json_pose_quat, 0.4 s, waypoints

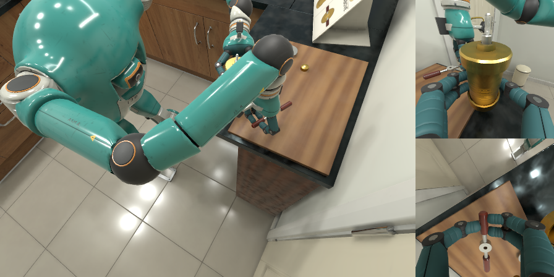R 587 -40 890, 1 1 -100, -81 59 0, 8, tips 0 -14 129, 12 11 130, -12 11 130. L 492 52 932, 26 -93 -26, -96 -27 -1, 48, tips 0 32 145, 12 -33 146, -12 -33 146. Base. Camera 620 -347 1407, -26 38 -89, 92 37 -11
{"right": {"position": [0.587, -0.040, 0.890], "rotation": [0.004, -0.451, 0.892, 0.001], "gripper": 0.008, "thumb": [0.000, -0.014, 0.129], "index": [0.012, 0.011, 0.130], "middle": [-0.012, 0.011, 0.130]}, "left": {"position": [0.492, 0.052, 0.932], "rotation": [0.362, 0.630, -0.485, 0.486], "gripper": 0.048, "thumb": [0.000, 0.032, 0.145], "index": [0.012, -0.033, 0.146], "middle": [-0.012, -0.033, 0.146]}, "base": [0.000, 0.000, 0.000]}

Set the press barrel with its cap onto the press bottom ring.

{"right": {"position": [0.587, -0.040, 0.891], "rotation": [0.003, -0.446, 0.895, 0.002], "gripper": 0.000, "thumb": [0.000, -0.004, 0.124], "index": [0.012, 0.002, 0.125], "middle": [-0.012, 0.002, 0.124]}, "left": {"position": [0.491, 0.052, 0.934], "rotation": [0.363, 0.630, -0.485, 0.487], "gripper": 0.034, "thumb": [0.000, 0.003, 0.135], "index": [0.012, -0.007, 0.138], "middle": [-0.012, -0.009, 0.139]}, "base": [0.009, 0.000, 0.003]}
